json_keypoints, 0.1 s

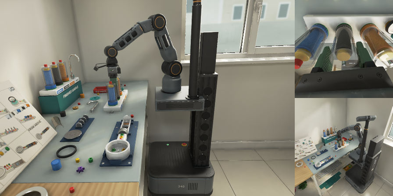R 433 184 142, 0 1 -100, 20 -98 0, 56. Base. Camera 166 1244 427, 5 -94 -35, -100 -4 -4
{"arm": {"points": [432.7, 182.9, 262.3, 425.8, 220.7, 142.5, 440.5, 146.4, 142.1]}, "base": [0.0, 0.0, 0.000]}

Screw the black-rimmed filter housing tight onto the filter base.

{"arm": {"points": [432.6, 183.0, 263.2, 433.0, 218.4, 143.4, 433.3, 148.7, 143.1]}}
